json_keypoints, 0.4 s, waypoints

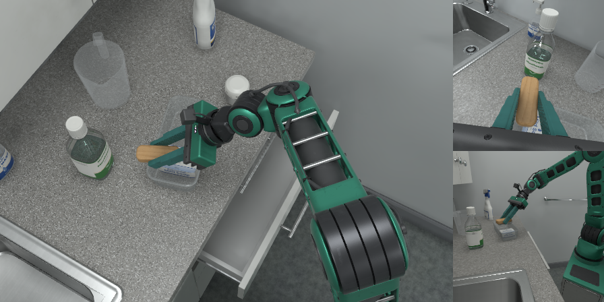R 730 254 1034, 22 69 -69, 95 -30 1, 35. Camera 219 240 2054, 42 -12 -90, -27 -96 0
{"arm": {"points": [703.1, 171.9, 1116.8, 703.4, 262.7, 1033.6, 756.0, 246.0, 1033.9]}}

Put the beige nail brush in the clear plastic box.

{"arm": {"points": [771.9, 98.3, 1103.2, 791.8, 185.8, 1019.7, 835.2, 162.5, 1020.2]}}
